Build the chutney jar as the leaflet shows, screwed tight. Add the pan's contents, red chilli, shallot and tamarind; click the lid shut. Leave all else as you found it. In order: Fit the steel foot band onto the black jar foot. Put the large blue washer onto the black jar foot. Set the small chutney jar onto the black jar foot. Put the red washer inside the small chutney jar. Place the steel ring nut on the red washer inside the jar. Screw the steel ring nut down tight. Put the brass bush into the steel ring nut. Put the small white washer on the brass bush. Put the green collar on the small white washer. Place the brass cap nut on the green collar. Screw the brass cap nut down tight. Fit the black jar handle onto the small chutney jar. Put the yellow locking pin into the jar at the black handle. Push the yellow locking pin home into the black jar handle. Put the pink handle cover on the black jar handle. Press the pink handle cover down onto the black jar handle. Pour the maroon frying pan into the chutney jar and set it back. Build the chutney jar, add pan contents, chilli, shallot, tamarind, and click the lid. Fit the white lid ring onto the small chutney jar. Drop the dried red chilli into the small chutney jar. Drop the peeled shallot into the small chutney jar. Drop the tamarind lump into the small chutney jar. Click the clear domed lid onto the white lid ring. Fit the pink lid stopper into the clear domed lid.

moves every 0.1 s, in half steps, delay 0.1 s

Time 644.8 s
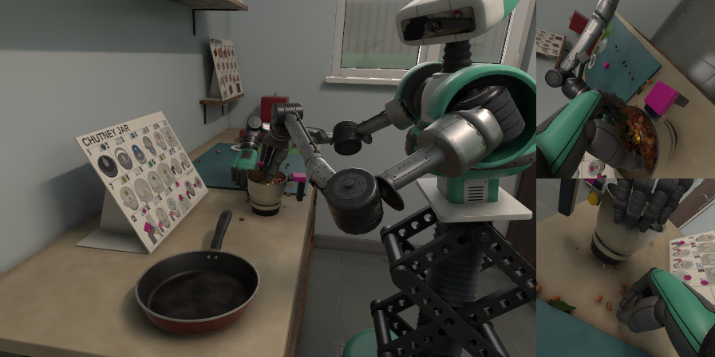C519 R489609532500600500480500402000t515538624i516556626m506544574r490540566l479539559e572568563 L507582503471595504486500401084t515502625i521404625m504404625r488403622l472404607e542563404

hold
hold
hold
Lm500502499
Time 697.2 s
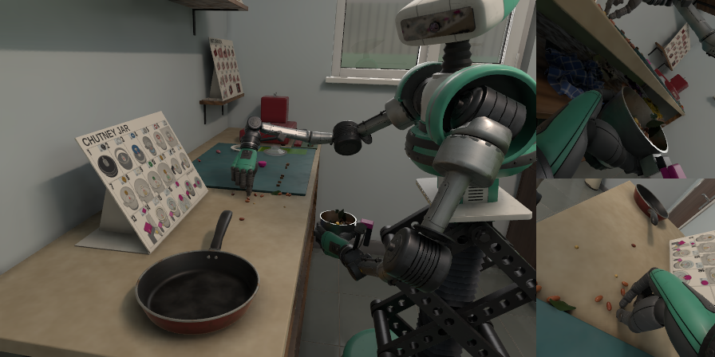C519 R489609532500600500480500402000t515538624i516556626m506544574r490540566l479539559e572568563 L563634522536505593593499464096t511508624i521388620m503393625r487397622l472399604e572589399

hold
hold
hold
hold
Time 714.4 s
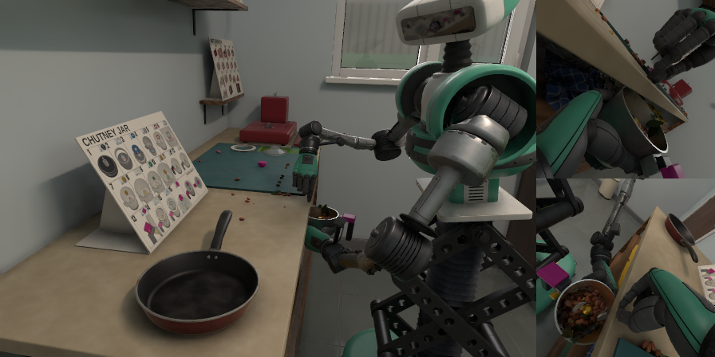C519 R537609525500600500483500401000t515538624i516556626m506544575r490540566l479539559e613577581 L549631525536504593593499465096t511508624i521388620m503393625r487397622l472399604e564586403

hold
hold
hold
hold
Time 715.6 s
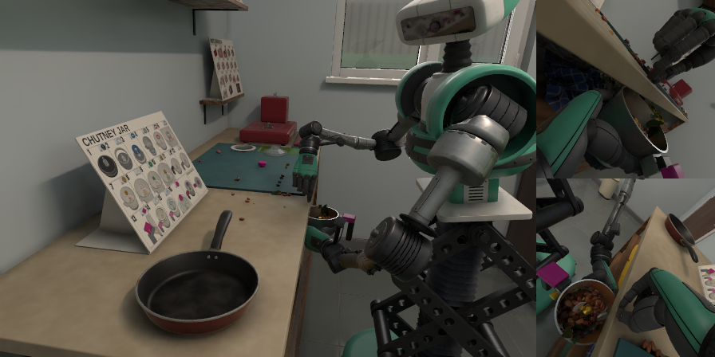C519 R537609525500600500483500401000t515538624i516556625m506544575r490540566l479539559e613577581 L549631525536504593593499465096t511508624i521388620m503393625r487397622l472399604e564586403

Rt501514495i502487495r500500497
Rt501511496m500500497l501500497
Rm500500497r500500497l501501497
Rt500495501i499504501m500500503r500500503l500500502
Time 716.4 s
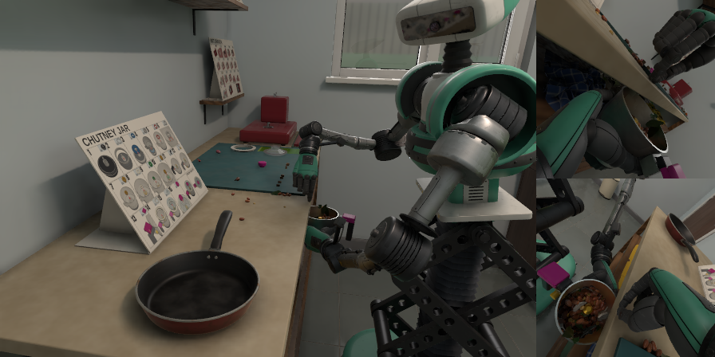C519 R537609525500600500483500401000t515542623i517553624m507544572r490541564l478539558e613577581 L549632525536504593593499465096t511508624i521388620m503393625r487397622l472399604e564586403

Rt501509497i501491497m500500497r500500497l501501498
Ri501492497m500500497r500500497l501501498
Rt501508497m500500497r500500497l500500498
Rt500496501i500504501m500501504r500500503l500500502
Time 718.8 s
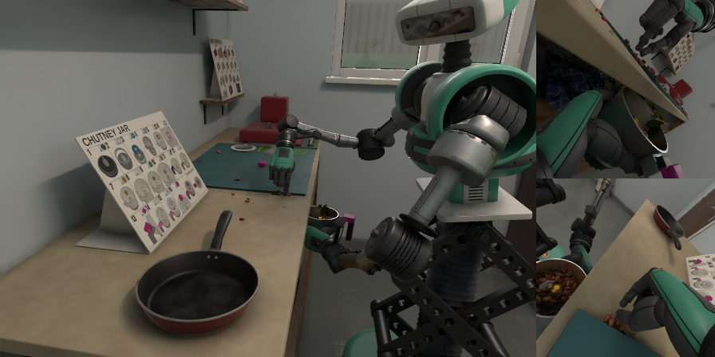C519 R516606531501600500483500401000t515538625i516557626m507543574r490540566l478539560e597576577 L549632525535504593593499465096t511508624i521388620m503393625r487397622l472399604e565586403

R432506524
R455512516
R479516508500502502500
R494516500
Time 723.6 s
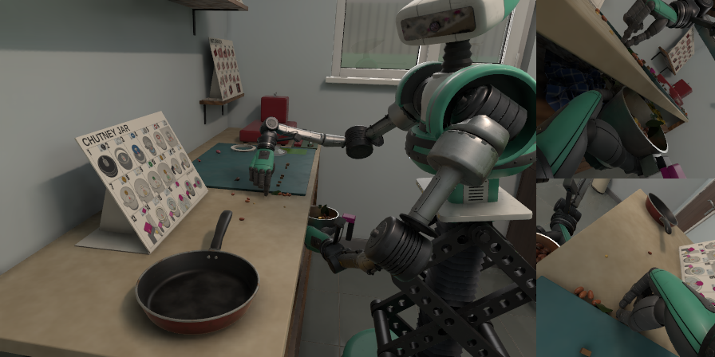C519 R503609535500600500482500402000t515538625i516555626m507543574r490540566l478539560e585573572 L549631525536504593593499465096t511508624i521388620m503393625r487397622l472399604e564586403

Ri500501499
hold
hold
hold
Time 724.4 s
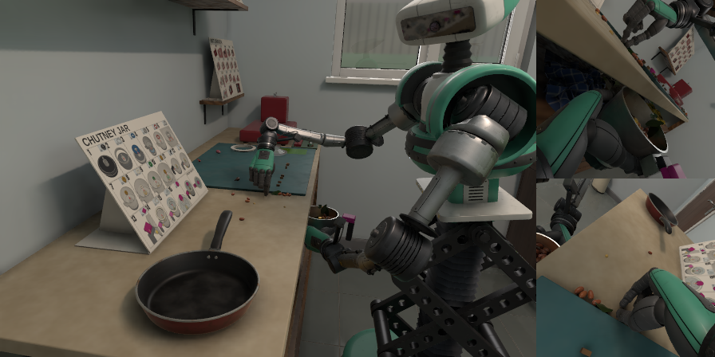C519 R503609535500600500482500402000t515538624i516556625m507543574r490540566l478539560e585573572 L549632525536504593593499465096t511508624i521388620m503393625r487397622l472399604e564586403

hold
hold
hold
hold
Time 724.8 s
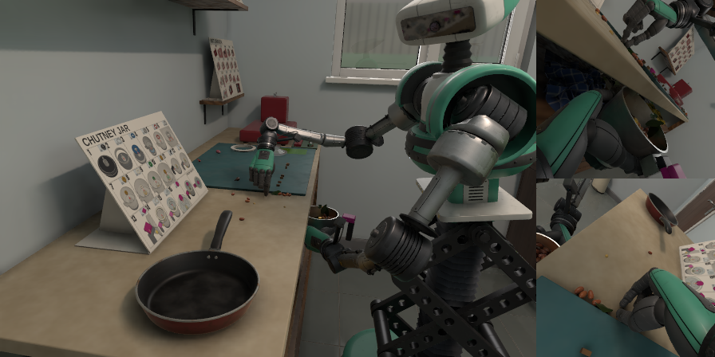C519 R503609535500600500482500402000t515538624i516556625m507543574r490540566l478539560e585573571 L549631525536504593593499465096t511508624i521388620m503393625r487397622l472399604e564586403

R508500497t501499500 L500496504
R516500497500498500500 L501496508
R524500496 L503498512
R532500495500498500500 L503498512
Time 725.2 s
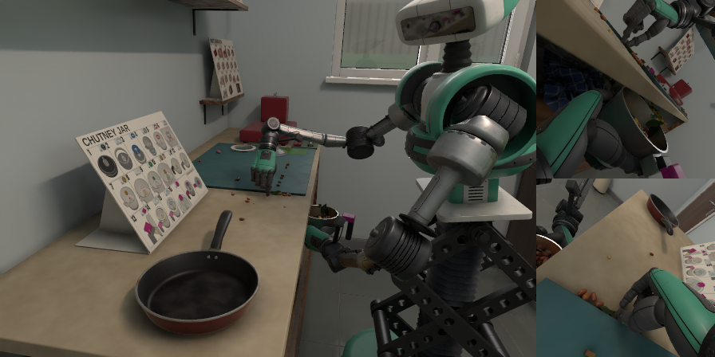C519 R505609535500600500483500401000t515537624i516556625m507543574r490540566l478539560e586574572 L549631526536504593593499464096t511508624i521388620m503393625r487397622l472399604e564586403

R534500495500496500500 L503496512
R534500495i500500501 L503496510
R534500493500498498500
R536500493500498498500
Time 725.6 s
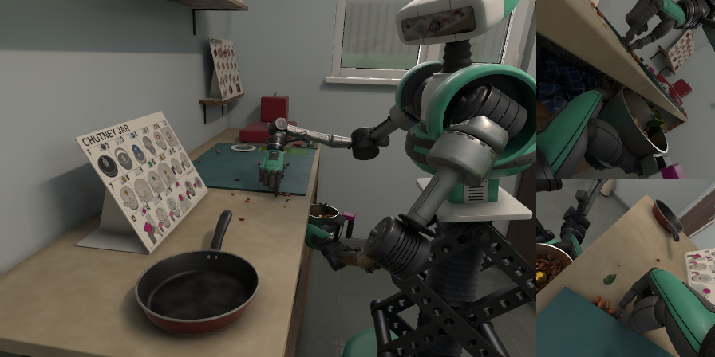C519 R512609534500600500485500401000t516537624i516556626m507543574r490540566l478539560e591575575 L549631528536504593593498464096t511508624i521388620m503393625r487397622l472399604e565587405

R536502493t499501500
R534502493
R534500493
R536500493
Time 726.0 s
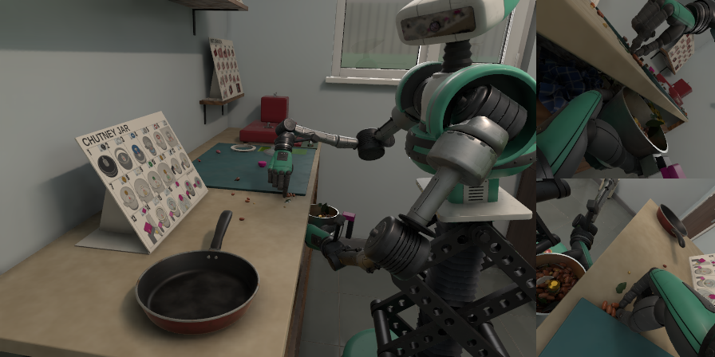C519 R519609533500600500486500401000t515538624i516555626m507543574r490540566l478539560e597576577 L549631528536504593593499464096t511508624i521388620m503393625r487397622l472399604e565587405

R536502495i500501500
R534502493
R534500493
R534500493i500501500
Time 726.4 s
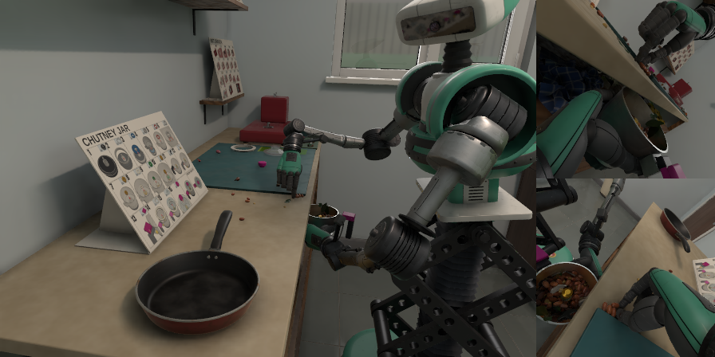C519 R526609532500600500486500401000t515538624i516555626m507543574r490540566l478539560e603576579 L549631528536504593593499464096t511508624i521388620m503393625r487397622l472399604e565587405

R534500495
R534500493
R533500491500498500500
R531500491
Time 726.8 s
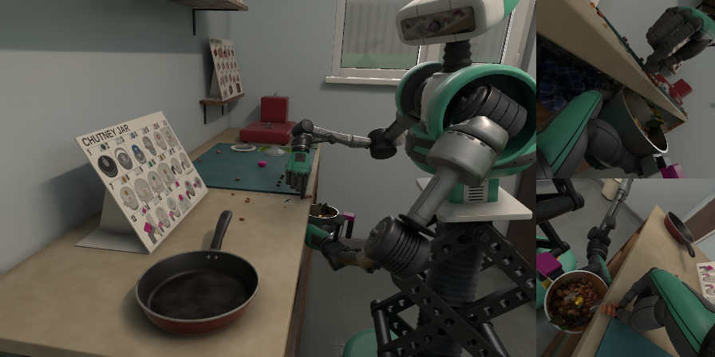C519 R533609530500600500486500401000t515538624i516556625m507543574r490540566l478539560e609576582 L549631528536504593593499464096t511508624i521388620m503393625r487397622l472399604e565587405

R527500492
R520500494
R512500495
R504500498
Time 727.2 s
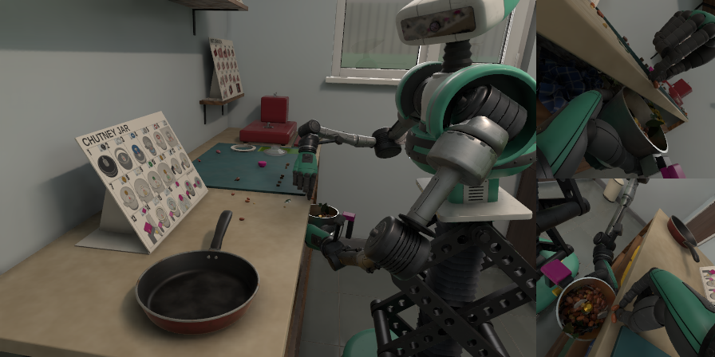C519 R538609529500600500486500401000t515538624i516556625m507543574r490540566l478539560e613575583 L549631528536504593593499464096t511508624i521388620m503393625r487397622l472399604e565587405

hold
hold
hold
Ri499501500
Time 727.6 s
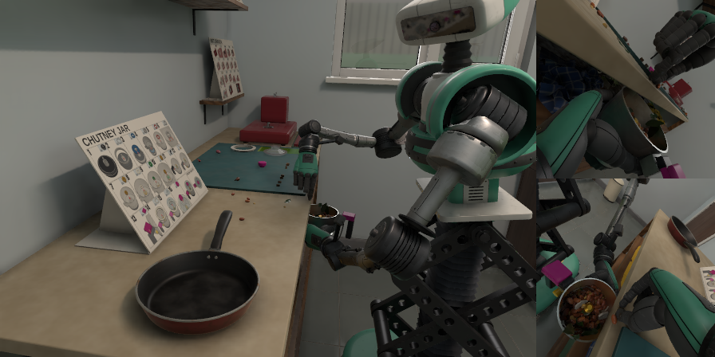C519 R538609529500600500487500401000t515538624i516556625m507543574r490540566l478539560e614575583 L549631528536504593593499465096t511508624i521388620m503393625r487397622l472399604e565587405

hold
hold
hold
hold
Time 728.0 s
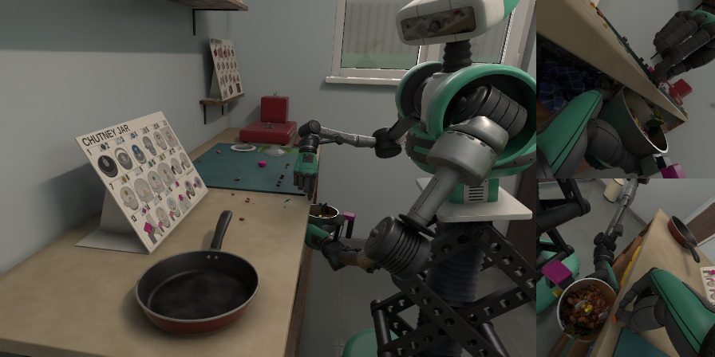C519 R538609529500600500487500401000t515538624i516556625m507543574r490540566l478539560e614575583 L549631528536504593593499465096t511508624i521388620m503393625r487397622l472399604e565587405

hold
Rt500499500
Ri499501501
hold
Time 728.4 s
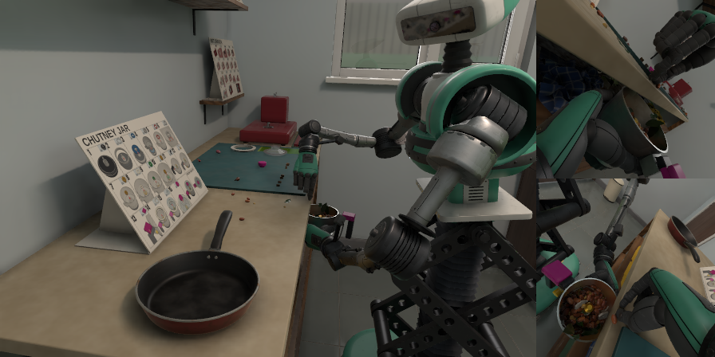C519 R538609529500600500487500401000t515538624i516556625m507543574r490540566l478539560e614575583 L549631528536504593593499465096t511508624i521388620m503393625r487397622l472399604e565587405

hold
hold
Rt500501500
hold
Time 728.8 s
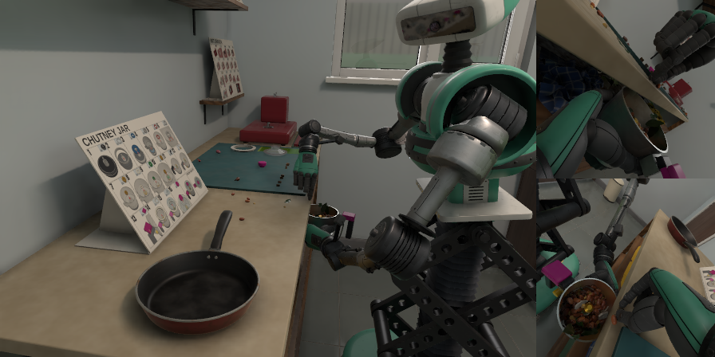C519 R538609529500600500487500401000t515537624i516555626m507543574r490540566l478539560e614575583 L549631528536504593593499465096t511508624i521388620m503393625r487397622l472399604e565587405

hold
hold
Ri499502500
hold
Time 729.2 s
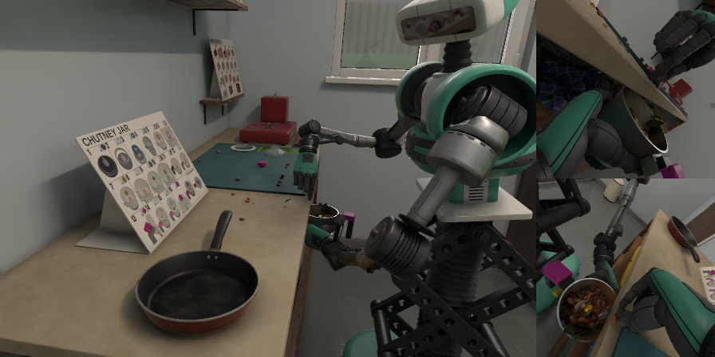C519 R538609529500600500487500401000t515538624i516555626m507543574r490540566l478539560e614575583 L549631528536504593593499465096t511508624i521388620m503393625r487397622l472399604e565587405

hold
hold
hold
hold
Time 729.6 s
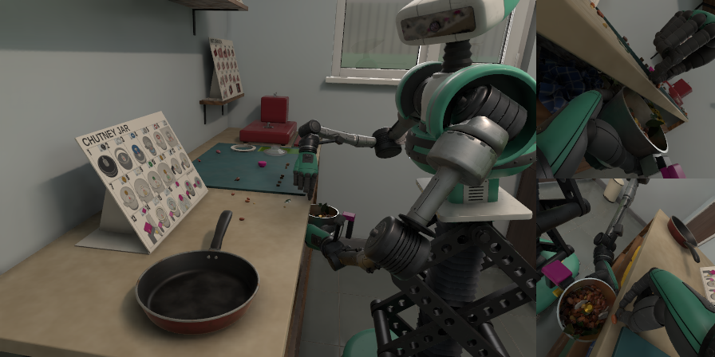C519 R538609529500600500487500401000t515538624i516556626m507543574r490540566l478539560e614575583 L549631528536504593593499465096t511508624i521388620m503393625r487397622l472399604e565587405

hold
Ri499502500
hold
hold
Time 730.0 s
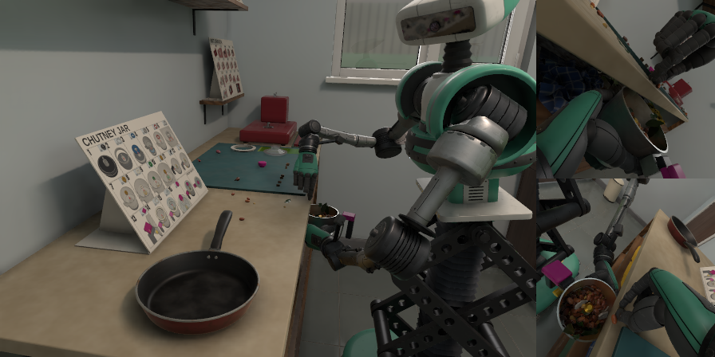C519 R538609529500600500487500401000t515538624i516556625m507543574r490540566l478539560e614575583 L549631528536504593593499465096t511508624i521388620m503393625r487397622l472399604e565587405

hold
hold
hold
Rt500499500
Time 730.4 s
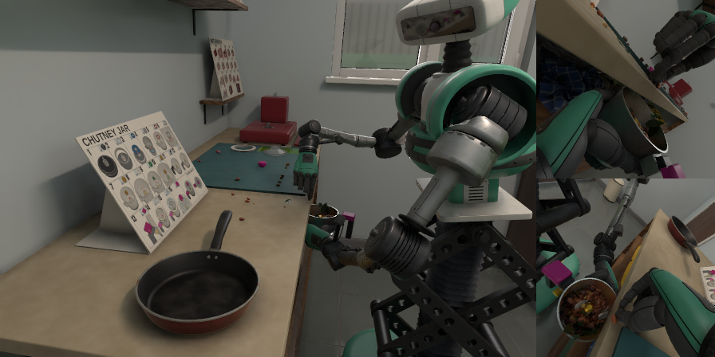C519 R538609529500600500487500401000t515538624i516556625m507543574r490540566l478539560e614575583 L549631528536504593593499465096t511508624i521388620m503393625r487397622l472399604e565587405

hold
hold
hold
hold
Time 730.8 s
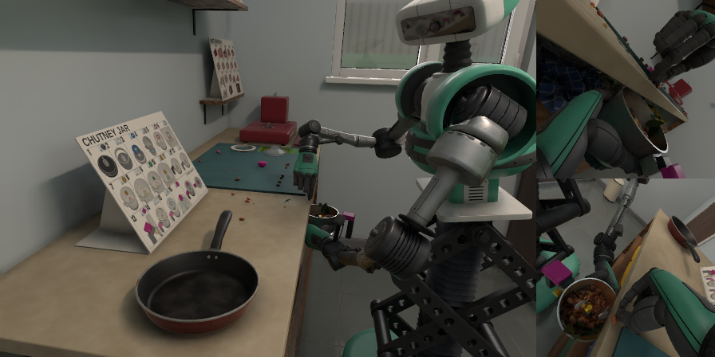C519 R538609529500600500487500401000t515537624i516556625m507543574r490540566l478539560e614575583 L549631528536504593593499465096t511508624i521388620m503393625r487397622l472399604e565587405

hold
hold
hold
hold
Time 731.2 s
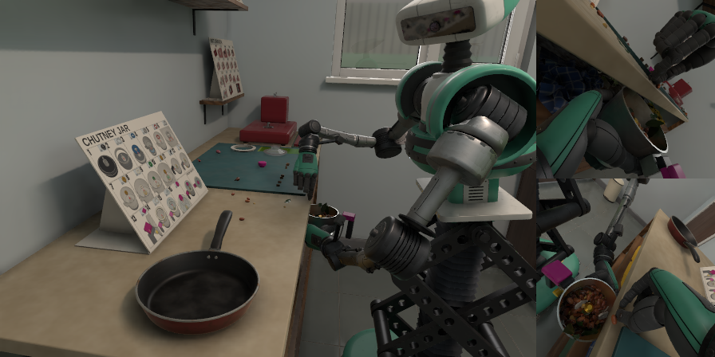C519 R538609529500600500487500401000t515537624i516556625m507543574r490540566l478539560e614575583 L549631528536504593593499465096t511508624i521388620m503393625r487397622l472399604e565587405

hold
hold
hold
hold
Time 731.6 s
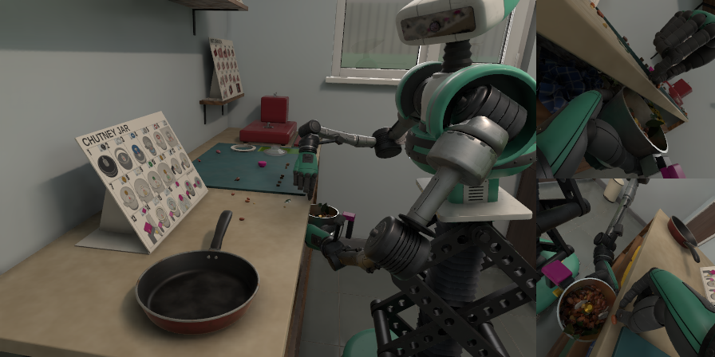C519 R538609529500600500487500401000t515537624i516556625m507543574r490540566l478539560e614575583 L549631528536504593593499465096t511508624i521388620m503393625r487397622l472399604e565587405

Ri499501501
hold
hold
hold
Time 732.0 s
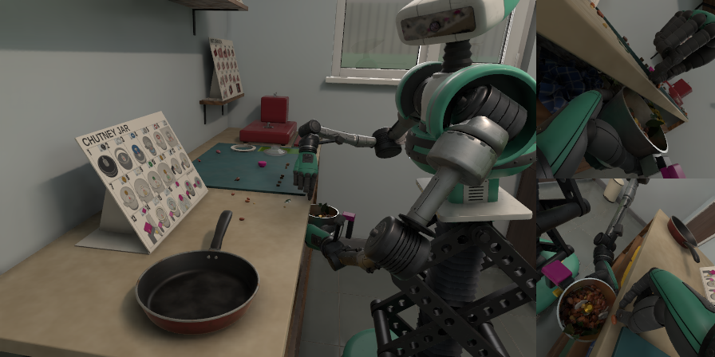C519 R538609529500600500487500401000t515537624i516556626m507543574r490540566l478539560e614575583 L549631528536504593593499465096t511508624i521388620m503393625r487397622l472399604e565587405

hold
hold
hold
hold
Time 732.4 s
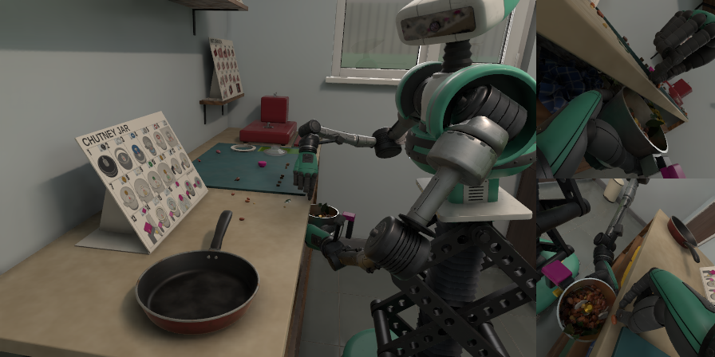C519 R538609529500600500487500401000t515537624i516556626m507543574r490540566l478539560e614575583 L549631528536504593593499465096t511508624i521388620m503393625r487397622l472399604e565587405

hold
Ri500501500
hold
Ri500502500
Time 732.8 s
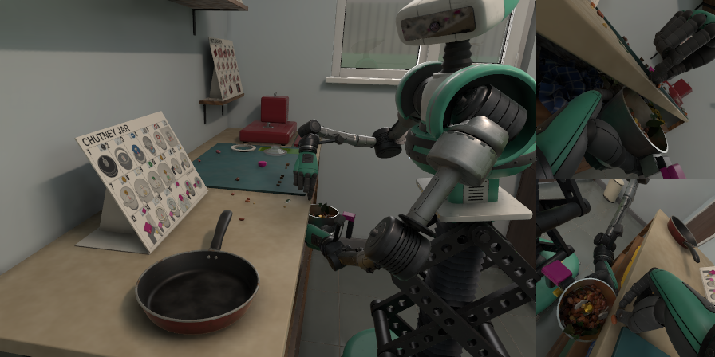C519 R538609529500600500487500401000t515537624i516556626m507543574r490540566l478539560e614575583 L549631528536504593593499465096t511508624i521388620m503393625r487397622l472399604e565587405

hold
hold
hold
hold
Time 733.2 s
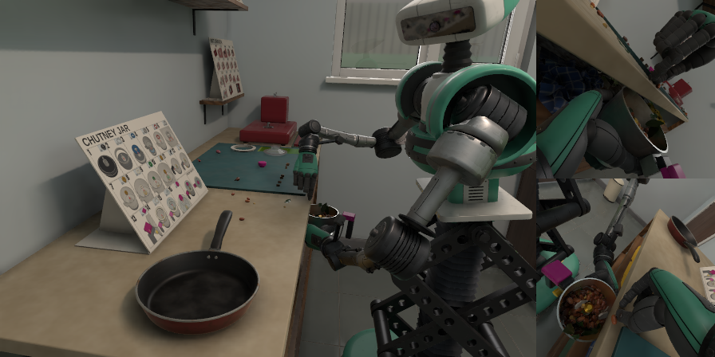C519 R538609529500600500487500401000t515537624i516556625m507543574r490540566l478539560e614575583 L549631528536504593593499465096t511508624i521388620m503393625r487397622l472399604e565587405

hold
hold
hold
hold
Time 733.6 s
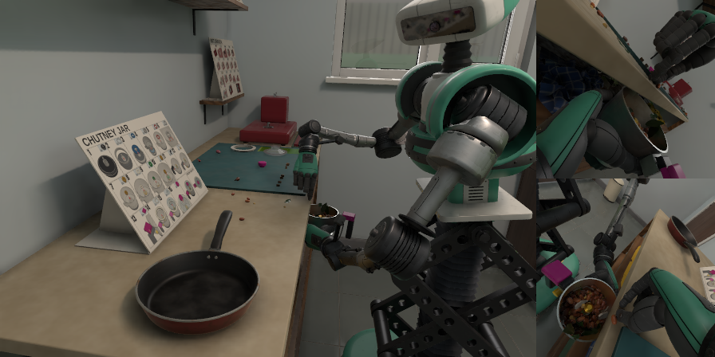C519 R538609529500600500487500401000t515537624i516556625m507543574r490540566l478539560e614575583 L549631528536504593593499465096t511508624i521388620m503393625r487397622l472399604e565587405

Ri499501500
hold
hold
Ri499501501
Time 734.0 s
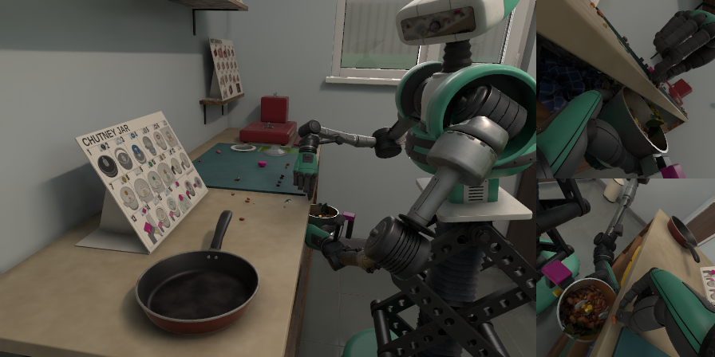C519 R538609529500600500487500401000t515537624i516556625m507543574r490540566l478539560e614575583 L549631528536504593593499465096t511508624i521388620m503393625r487397622l472399604e565587405

hold
hold
hold
hold
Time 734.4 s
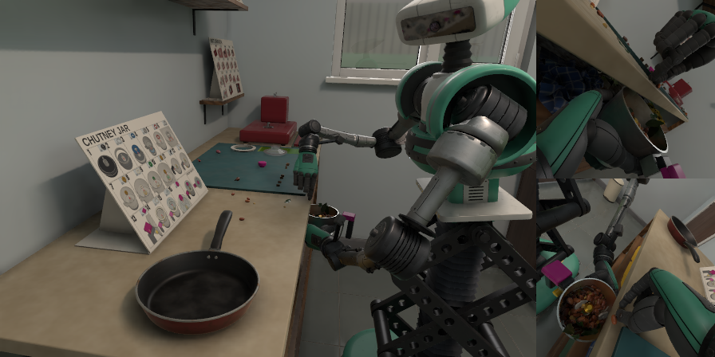C519 R538609529500600500487500401000t515537624i516556626m507543574r490540566l478539560e614575583 L549631528536504593593499465096t511508624i521388620m503393625r487397622l472399604e565587405

hold
hold
hold
Ri499502500
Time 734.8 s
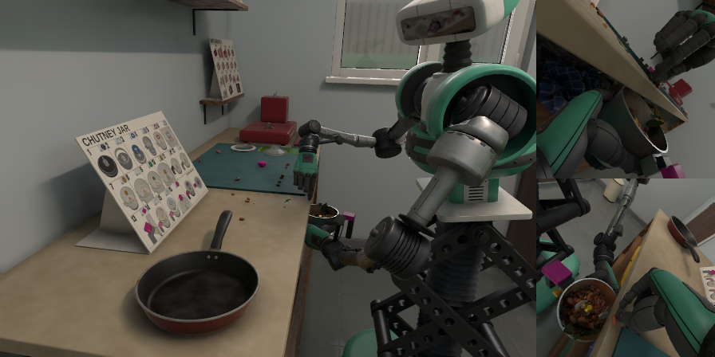C519 R538609529500600500487500401000t515537624i516556626m507543574r490540566l478539560e614575583 L549631528536504593593499465096t511508624i521388620m503393625r487397622l472399604e565587405

hold
hold
hold
hold
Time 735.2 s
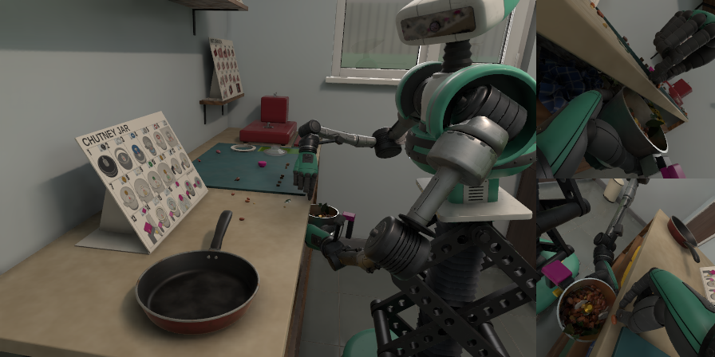C519 R538609529500600500487500401000t515537624i516556626m507543574r490540566l478539560e614575583 L549631528536504593593499465096t511508624i521388620m503393625r487397622l472399604e565587405

hold
hold
hold
hold
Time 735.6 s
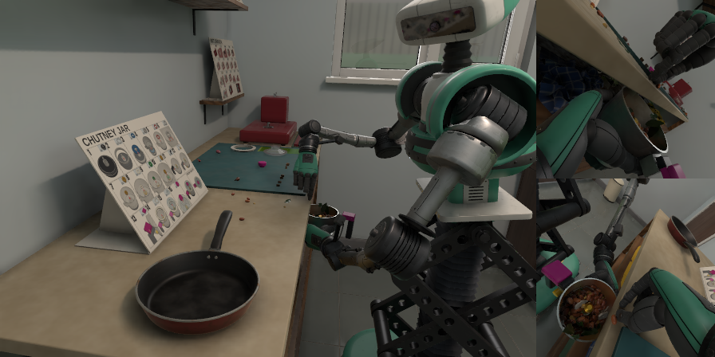C519 R538609529500600500487500401000t515537624i516556626m507543574r490540566l478539560e614575583 L549631528536504593593499465096t511508624i521388620m503393625r487397622l472399604e565587405

hold
hold
hold
hold
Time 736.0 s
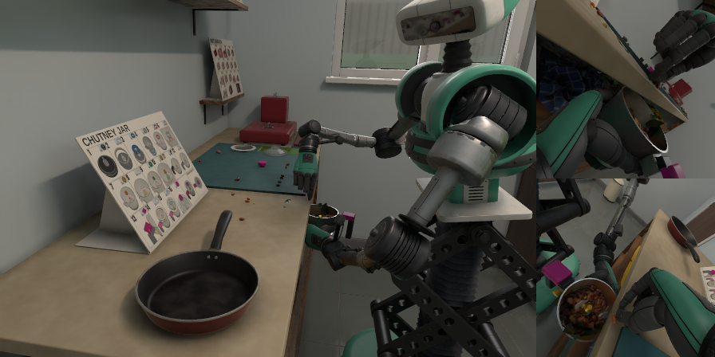C519 R538609529500600500487500401000t515537624i516556626m507543574r490540566l478539560e614575583 L549631528536504593593499465096t511508624i521388620m503393625r487397622l472399604e565587405

hold
R504502502
R506502505
R510502505
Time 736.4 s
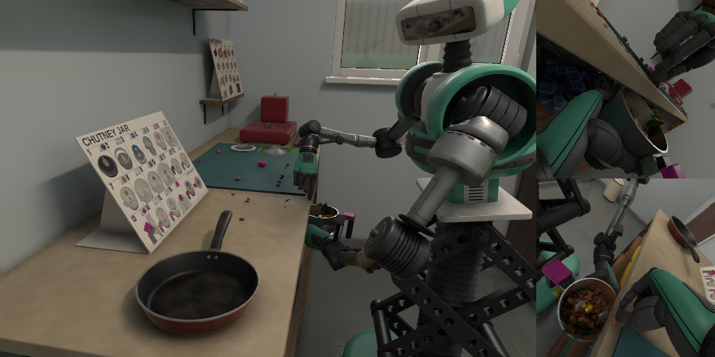C519 R538609529500600500486500401000t515537624i516557626m507543574r490540566l478539560e614575583 L549631528536504593593499465096t511508624i521388620m503393625r487397622l472399604e565587405

R514502505i500500499
Ri500499499
R504498504
R498488500t501500500i500499500
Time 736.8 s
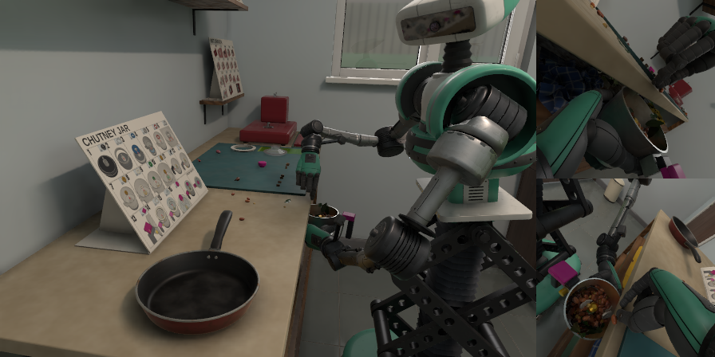C519 R540609530500600500487500401000t515537624i516557625m507543574r490540566l478539560e616575584 L549631528536504593593499465096t511508624i521388620m503393625r487397622l472399604e565587405

R490478499
R463478495500498500500
R435486493500496500500
R411494491500494500500
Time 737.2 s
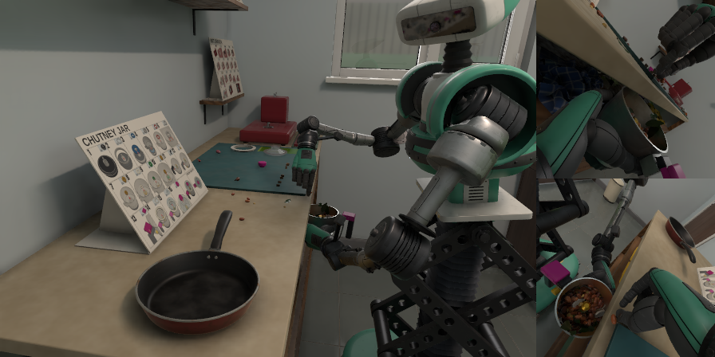C519 R535606530500600500487500401000t515538624i516556625m507543574r490540566l478539560e612575584 L549631528535504593593499465096t511508624i521388620m503393625r487397622l472399604e565587405

R401498490500494500500
R397498490
R397498490502496502500
R397498490502494502500
